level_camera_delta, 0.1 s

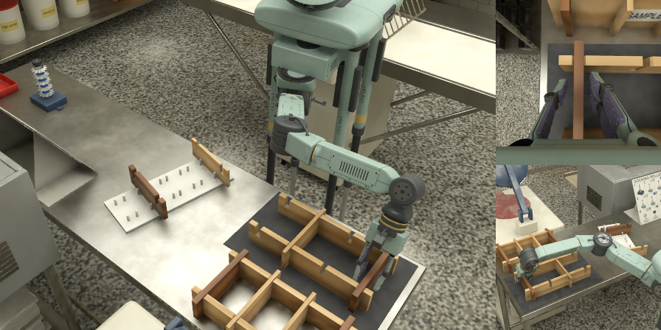R 309 996 721, -28 89 -36, -79 1 62, 38. Base. Camera 1921, 1 66 75, 100 -1 0

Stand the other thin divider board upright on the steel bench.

R500497500500500500501 B500500500
